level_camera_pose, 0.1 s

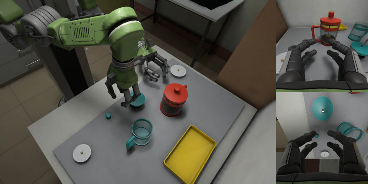R -38 461 312, -5 100 -5, 72 0 -69, 29, tips 18 -23 147, 18 23 146, -18 22 146, -18 -22 146. L 117 516 468, 53 24 -81, -84 0 -55, 30, tips 18 23 147, 18 -23 147, -18 -23 147, -18 23 147. Base. Camera 600, 3 81 59, 100 -4 0
R491615328495600495572500431029t500500500i500500500m500500500r500500500 L529629367553524419416500445030t500500500i500500500m500500500r500500500 B500500500

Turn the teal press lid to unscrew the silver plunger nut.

R499614335500600500556500417030t500501500m500499500r500501500 Lr500501500
